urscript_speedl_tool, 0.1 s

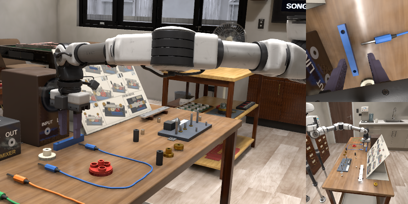R -225 327 1003, 0 100 0, 86 0 -51, 42. Base. Camera 373, 1 22 98, 100 -5 0

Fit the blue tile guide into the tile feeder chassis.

speedl(in_tool([0.003, -0.005, 0.064, 0.00, 0.00, 0.00]), a=5)
rq_move(157)
set_base([0.000, 0.000, 0.00])
